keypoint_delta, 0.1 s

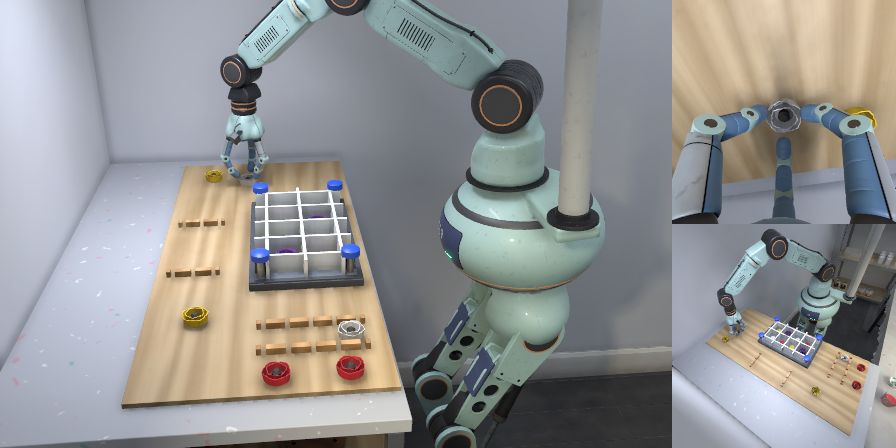R -217 640 1560, 0 100 0, -79 0 61, 40, tips 0 -28 147, 24 14 147, -24 14 147. Base. Camera 685, 0 45 89, 100 0 0

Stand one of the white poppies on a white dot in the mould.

R500506500504500497497500503t500500500i500500500m500501500 B500500500
